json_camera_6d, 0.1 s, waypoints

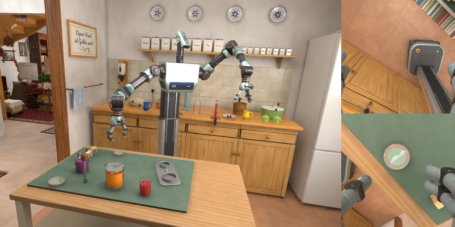R -336 155 1322, -6 97 24, -71 12 -69, 69, tips 0 -44 145, 12 42 146, -12 42 146. L 564 -98 1632, -6 97 23, -92 4 -39, 126, tips 0 75 145, 12 -74 147, -12 -74 147. Base. Camera 604, 5 -97 -24
{"right": {"position": [-0.336, 0.155, 1.322], "rotation": [0.699, 0.208, -0.684, -0.713, 0.124, -0.690], "gripper": 0.069, "thumb": [0.000, -0.044, 0.145], "index": [0.012, 0.042, 0.146], "middle": [-0.012, 0.042, 0.146]}, "left": {"position": [0.564, -0.098, 1.632], "rotation": [0.391, 0.237, -0.889, -0.919, 0.038, -0.393], "gripper": 0.126, "thumb": [0.000, 0.075, 0.145], "index": [0.012, -0.074, 0.147], "middle": [-0.012, -0.074, 0.147]}, "base": [0.000, 0.000, 0.000]}

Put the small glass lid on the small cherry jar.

{"right": {"position": [-0.339, 0.157, 1.321], "rotation": [0.702, 0.205, -0.682, -0.711, 0.135, -0.690], "gripper": 0.070, "thumb": [0.000, -0.044, 0.146], "index": [0.012, 0.043, 0.146], "middle": [-0.012, 0.043, 0.146]}, "left": {"position": [0.562, -0.098, 1.630], "rotation": [0.391, 0.238, -0.889, -0.919, 0.044, -0.392], "gripper": 0.126, "thumb": [0.000, 0.075, 0.145], "index": [0.012, -0.074, 0.147], "middle": [-0.012, -0.074, 0.147]}, "base": [-0.001, 0.005, 0.008]}
